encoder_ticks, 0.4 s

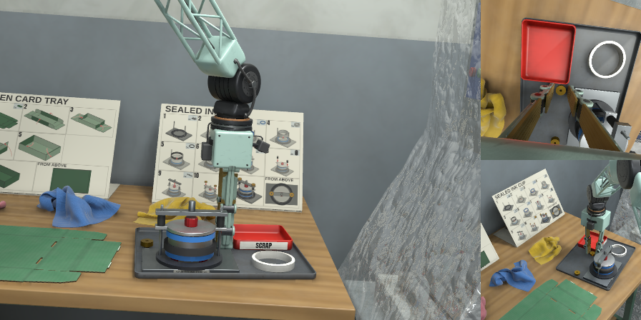R joints 39 57 76 0 46 -137, 762 -601 34, 1 0 -100, -99 -12 -1, 38. Torso joints 143. Camera -554 -596 451, 98 -2 -18, -1 -100 7
2497,2702,2911,2051,2576,493,38,143

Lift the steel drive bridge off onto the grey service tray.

2495,2660,2901,2045,2631,706,28,143
